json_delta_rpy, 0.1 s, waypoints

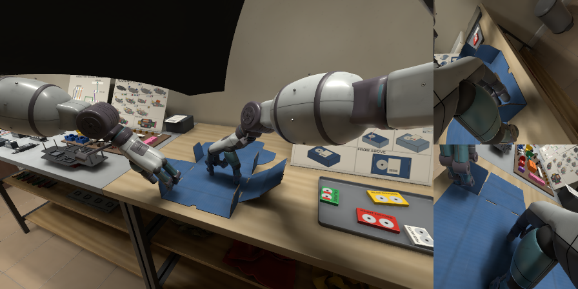R 664 -31 873, 0 0 -100, 22 98 0, 54, tips 21 6 154, 21 108 155, 8 54 91. L 532 125 897, 38 0 -93, 1 100 0, 45, tips 21 -23 153, 30 -89 155, 6 -89 155. Base. Camera 116 -264 1279, 82 38 -43, 40 -92 -4

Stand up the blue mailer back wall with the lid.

{"right": {"position": {"x": -1.6, "y": -2.6, "z": -14.3}, "rotation": {"roll": 0.4, "pitch": 0.1, "yaw": -0.1}, "grip": 0.47, "thumb": {"thumb_x": 0.7, "thumb_y": -1.4, "thumb_z": 0.2}, "index": {"index_x": -0.4, "index_y": 3.1, "index_z": -0.1}, "middle": {"middle_x": 0.0, "middle_y": 0.1, "middle_z": -0.6}}, "left": {"position": {"x": 1.6, "y": 0.4, "z": -5.1}, "rotation": {"roll": 0.0, "pitch": 0.1, "yaw": 0.0}, "grip": 0.28, "thumb": {"thumb_x": 0.0, "thumb_y": -8.7, "thumb_z": -1.5}, "index": {"index_x": 0.0, "index_y": 7.3, "index_z": -1.5}, "middle": {"middle_x": 0.0, "middle_y": 4.3, "middle_z": -1.0}}}
